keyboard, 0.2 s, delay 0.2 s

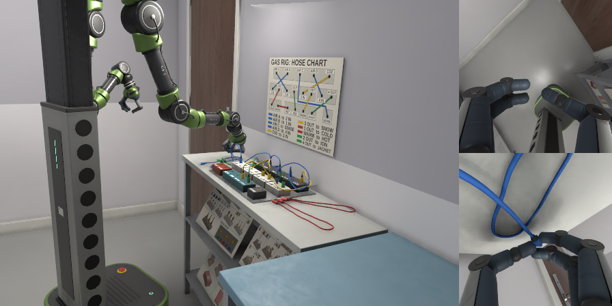R 26 455 1850, -24 78 58, -94 -33 6, 0, tips 0 -8 126, 12 13 131, -12 0 128. L -539 276 1966, -17 94 30, 94 24 -23, 16, tips 0 17 130, 12 -16 131, -12 -16 130. Base. Camera 1334, 1 24 97, 100 -3 0

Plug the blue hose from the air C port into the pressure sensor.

-
